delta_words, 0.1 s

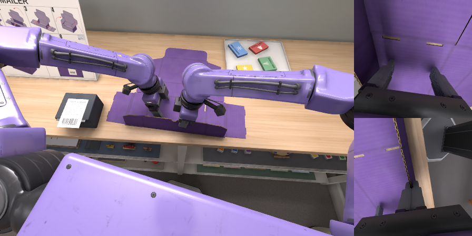R 22 540 257, -16 98 -8, -14 -10 -98, 4. L -55 576 342, 25 97 -5, 19 0 98, 81. Base. Head 17 63. Camera 1461, 0 89 45, 100 0 0

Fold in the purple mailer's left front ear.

R down 7 near 1 tipaway 1 close 4 L left 42 up 24 away 6 ccw 2 tipleft 1 B500500500
